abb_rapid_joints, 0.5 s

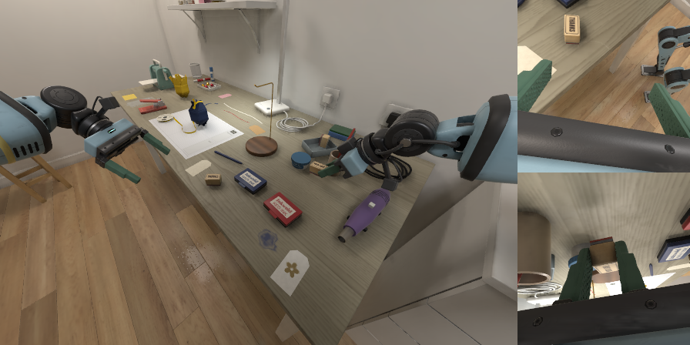R joints 149 46 -119 101 -77 38 0, 623 -172 70, 38 45 -81, -77 64 -1, 27. L joints -45 126 78 68 147 -86 -90, 584 306 109, -14 -76 -64, -98 18 1, 110. Torso joints 246. Camera 245 4 402, 73 4 -68, 5 -100 0
T_ROB_R: MoveAbsJ [148.7,45.9,-119.4,101.2,-77.3,38.5,-0.4], vmax, fine, tool0;
T_ROB_R: g_MoveTo 26.7;
T_ROB_L: MoveAbsJ [-45.5,125.6,78.1,68.3,146.8,-85.8,-90.4], vmax, fine, tool0;
T_ROB_L: g_MoveTo 109.6;
Set_torso [246.5];

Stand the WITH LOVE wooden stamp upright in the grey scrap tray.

T_ROB_R: MoveAbsJ [151.7,39.4,-111.8,87.2,-61.5,66.3,-25.9], vmax, fine, tool0;
T_ROB_R: g_MoveTo 0.4;
